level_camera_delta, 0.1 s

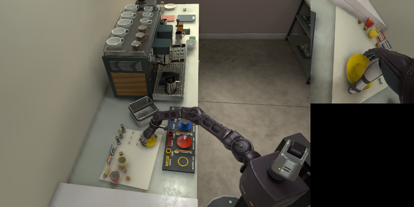R -129 1224 766, -2 100 -2, -79 -3 -61, 81, tips 13 -14 101, 19 91 102, 3 92 102, -12 94 99, -24 95 80. Base. Camera 1208, -6 74 67, 100 8 0

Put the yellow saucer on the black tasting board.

R500500500500500500497t494503501i499495502m499494501r500495502l501500499 B500500500
